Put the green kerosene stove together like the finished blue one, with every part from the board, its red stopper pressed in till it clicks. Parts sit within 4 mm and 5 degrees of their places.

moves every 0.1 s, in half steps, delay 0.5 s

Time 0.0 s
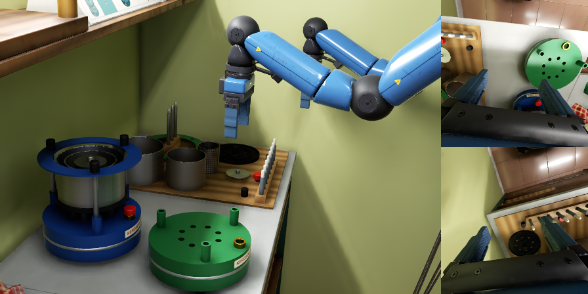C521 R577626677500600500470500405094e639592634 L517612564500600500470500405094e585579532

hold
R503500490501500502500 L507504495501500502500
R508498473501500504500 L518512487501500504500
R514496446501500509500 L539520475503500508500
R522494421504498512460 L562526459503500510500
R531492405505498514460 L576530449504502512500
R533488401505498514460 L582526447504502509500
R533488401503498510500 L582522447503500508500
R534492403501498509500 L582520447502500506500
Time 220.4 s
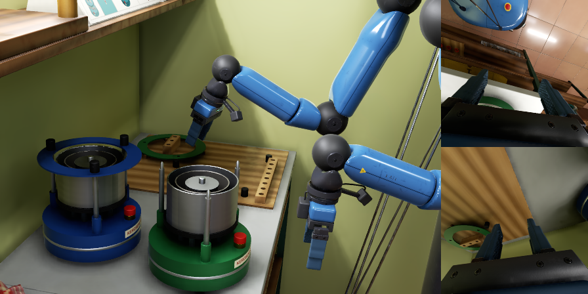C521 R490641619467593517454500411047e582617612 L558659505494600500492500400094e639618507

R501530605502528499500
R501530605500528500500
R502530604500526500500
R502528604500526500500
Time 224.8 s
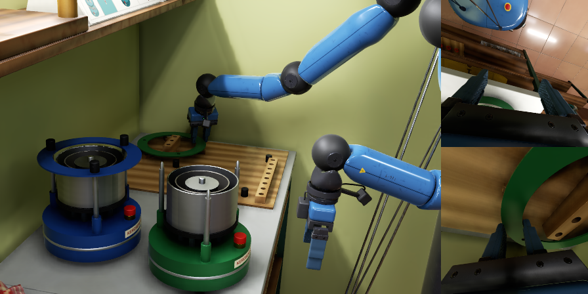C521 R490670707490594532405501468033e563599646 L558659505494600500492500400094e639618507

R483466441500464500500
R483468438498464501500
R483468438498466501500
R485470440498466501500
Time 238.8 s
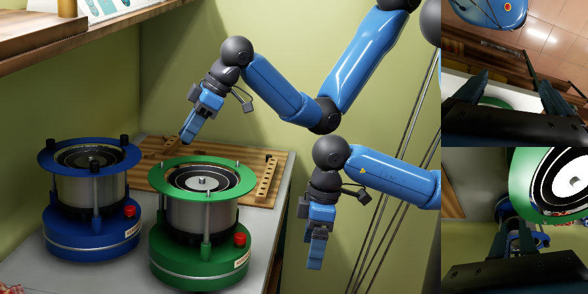C521 R484614551452588494513500401020e570607588 L558659505494600500492500400094e639618507

R500514500
hold
R500500500
hold
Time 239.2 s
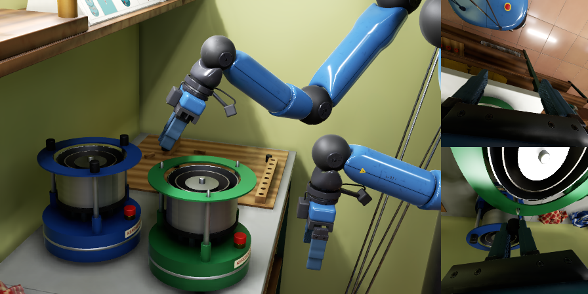C521 R475614535453588491518500402020e563598579 L558659505494600500492500400094e639618507

hold
R500502500
R497504500
R498508501501500502500
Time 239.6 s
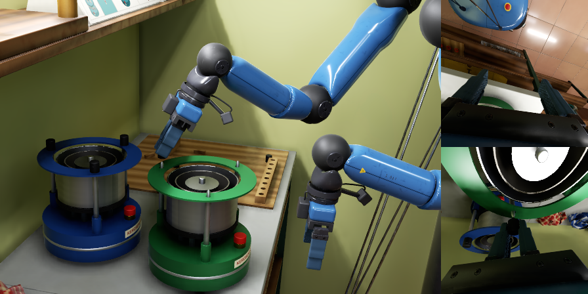C521 R474617534453588491519500402020e563598579 L558659505494600500492500400094e639618507

R500508500
R502508499
R502508499
R500510500
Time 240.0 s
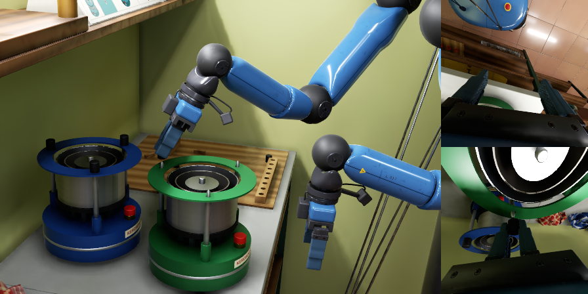C521 R474617534453588491519500402020e563598579 L558659505494600500492500400094e639618507

R500510500
R501510502
R501510502
R500508500
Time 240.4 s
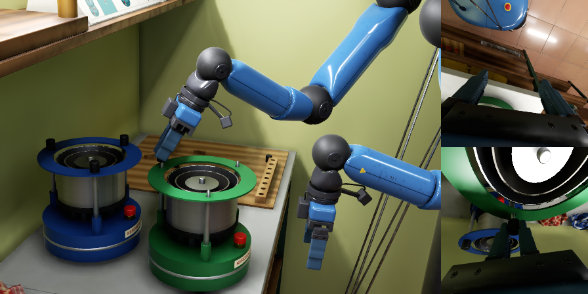C521 R473619534452587491519501402020e563598579 L558659505494600500492500400094e639618507

R500508500
hold
hold
hold
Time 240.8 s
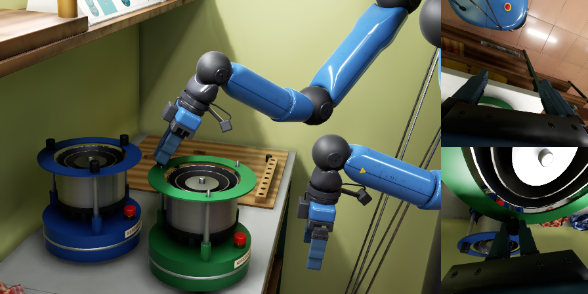C521 R473621534452587491519501402020e564599579 L558659505494600500492500400094e639618507

R500500500500500500512
hold
hold
hold
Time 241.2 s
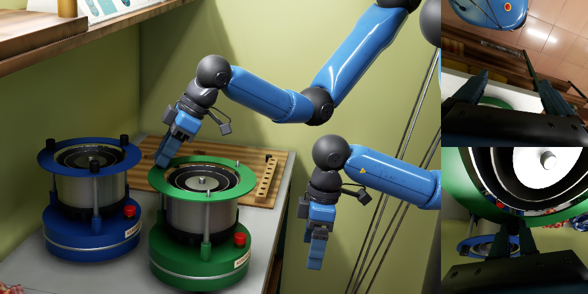C521 R473623534452587491519501402020e564599580 L558659505494600500492500400094e639618507

hold
R500500500
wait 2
R500480500
R501462502
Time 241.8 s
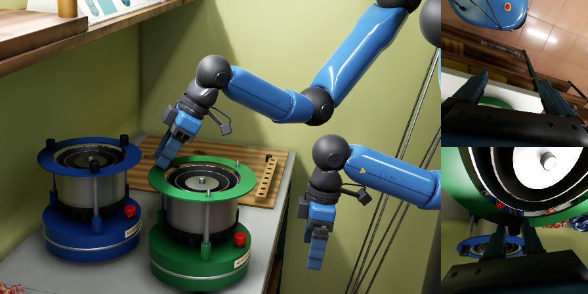C521 R473623534452587491519501402032e564599580 L558659505494600500492500400094e639618507

R506456508500502500500
R512460524499506498500
R524470552499514498500
R538482578500520500500
R545498595502524499500
R550508602502528499500
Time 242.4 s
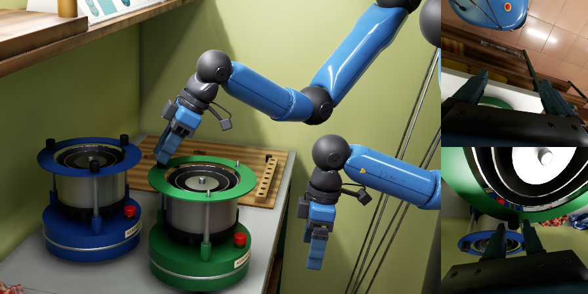C521 R474618534452587491519500402032e563598579 L558659505494600500492500400094e639618507

R550518602500528497500
R549524600500528497500
R549530600500528497500
R550534599500528497508
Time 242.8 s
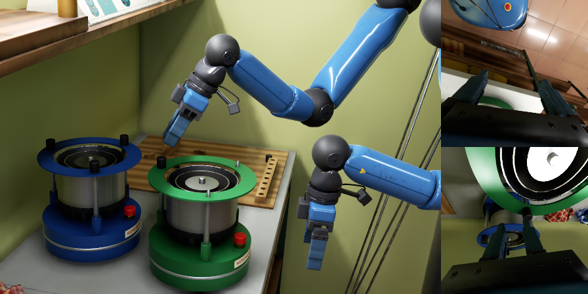C521 R478612544452587495510500400032e566602583 L558659505494600500492500400094e639618507

R549536597500528497500
R549538597500528497500
R550542595500528497500
R549544593500528497500
